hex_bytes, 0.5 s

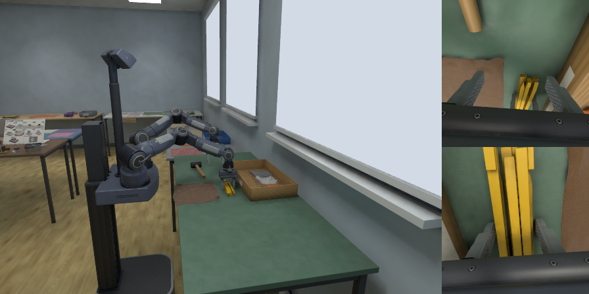R 45 673 1577, 0 100 0, -98 0 -18, 58. L -35 569 1765, 6 94 -34, 98 1 20, 90. Base. Camera 688, 0 25 97, 100 0 0

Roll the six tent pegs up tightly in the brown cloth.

80280F7FF8117F27FF84E8008008008008008002EF800800800
